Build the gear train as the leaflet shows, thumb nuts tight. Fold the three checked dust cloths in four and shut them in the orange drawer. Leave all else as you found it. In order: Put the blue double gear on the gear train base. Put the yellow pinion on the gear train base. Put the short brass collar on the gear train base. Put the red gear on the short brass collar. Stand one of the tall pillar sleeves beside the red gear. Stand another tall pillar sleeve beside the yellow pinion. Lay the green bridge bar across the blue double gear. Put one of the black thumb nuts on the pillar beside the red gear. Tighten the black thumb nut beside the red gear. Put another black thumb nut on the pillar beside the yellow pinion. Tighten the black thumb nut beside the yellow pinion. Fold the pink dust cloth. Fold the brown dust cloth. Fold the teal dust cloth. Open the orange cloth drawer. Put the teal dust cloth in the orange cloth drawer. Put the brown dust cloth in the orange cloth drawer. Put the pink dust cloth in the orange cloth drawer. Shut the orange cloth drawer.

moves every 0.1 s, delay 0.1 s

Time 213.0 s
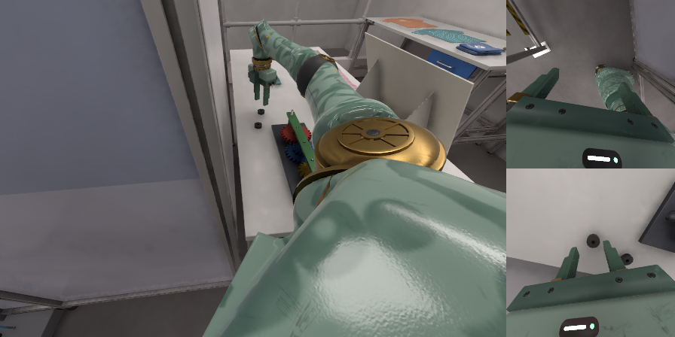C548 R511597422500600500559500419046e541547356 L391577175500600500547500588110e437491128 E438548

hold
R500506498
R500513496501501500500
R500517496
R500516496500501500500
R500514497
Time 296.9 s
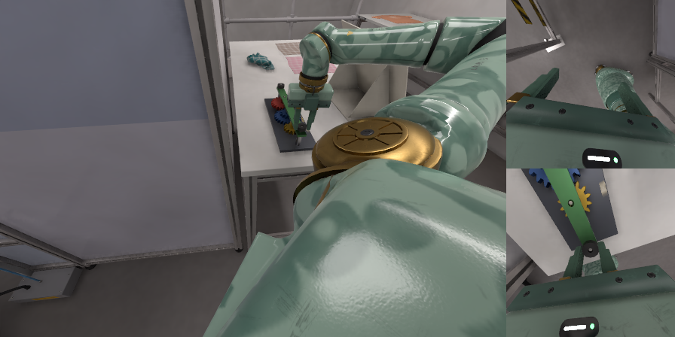C548 R541589367500600500600500496028e598524322 L391577175500600500547500588110e437491128 E438548

R500501500
R500502500e500504501
hold
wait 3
R500502501500503500500
R500502501500518500500
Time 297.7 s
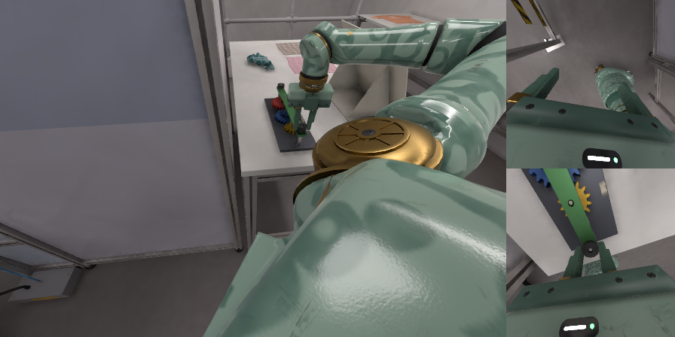C548 R541589367500600500600500494028e598525323 L391576175500600500547500588110e438491128 E438548

R500502501501534500500e501506501
R500502501501543500500
R501502501501546500500e502509501
R501502500501546500500
R501502500501546500500
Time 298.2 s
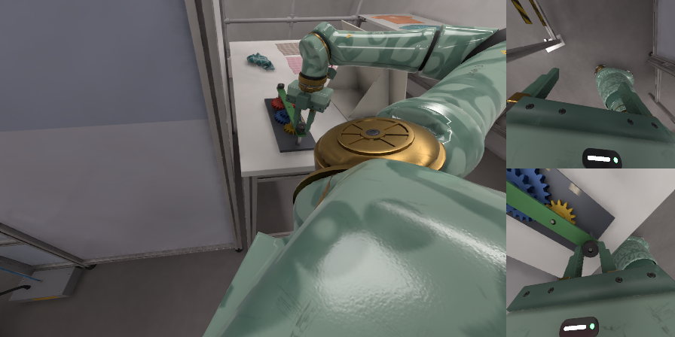C548 R541590367500600500571500430028e599529323 L391577175500600500547500588110e437491128 E438548

R501502500501545500500e501510500
R501502500501546500500
R501502500501546500500
R501502500501546500500e502510500
R501502499501545500500
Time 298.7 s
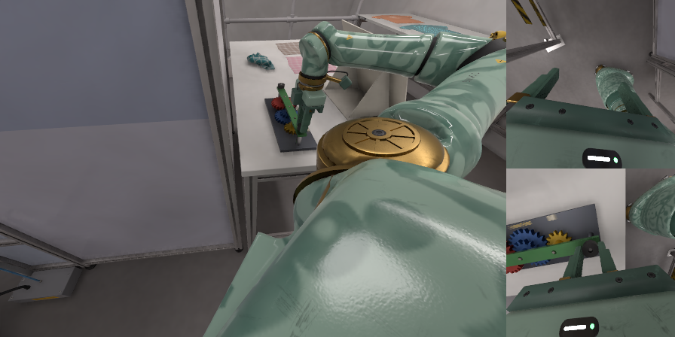C548 R541589367500600500497500400028e599533324 L391577175500600500547500588110e438491128 E438548

R501502499501546500500
R501502499501546500500e502510499
R501502499501546500500
R501502499501546500500e501512500
R501502498501545500500
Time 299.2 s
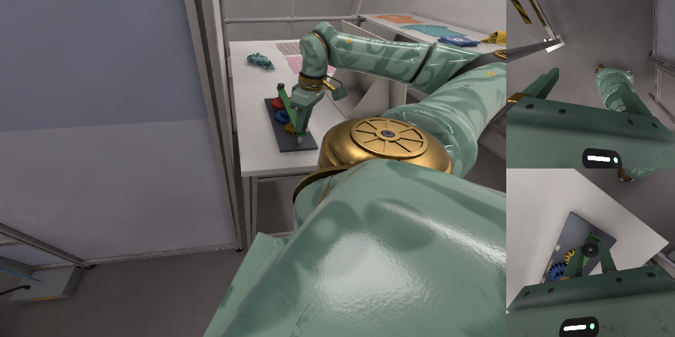C548 R541589367500600500425500434028e599538324 L391577175500600500547500588110e437491128 E438548

R501502498501545500500
R501502498500546500500e500511500
R501502498500546500500
R500502498500546500500
R500502498500546500500e499511501
